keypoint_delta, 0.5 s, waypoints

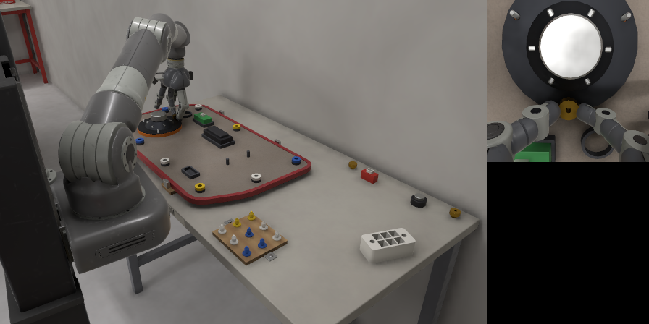R -259 590 1449, -7 100 -5, -57 0 82, 17, tips 0 -21 175, 30 109 170, 0 19 178, -30 109 169. Base. Camera 1516, -1 48 87, 100 2 0

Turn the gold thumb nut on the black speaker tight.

R499500499481498510517500491t500524489i500499501m500463482r500490506 B500500500
